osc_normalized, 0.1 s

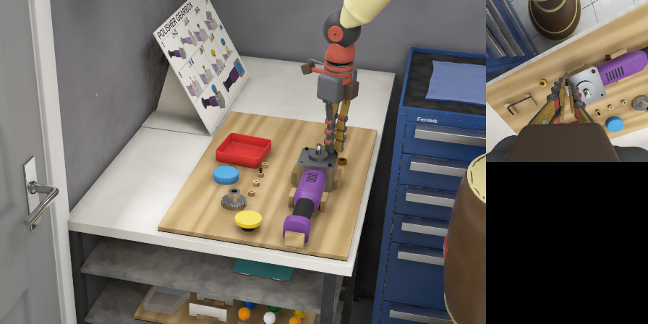R 477 -120 98, 0 0 -100, 44 90 0, 6. Base. Camera 385 1549 943, 15 -87 -48, -98 -19 2

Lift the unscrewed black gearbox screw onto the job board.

[0.000, 0.000, 0.000, 0.000, 0.000, 0.000, 1.00, 0.000, 0.000, 0.000]
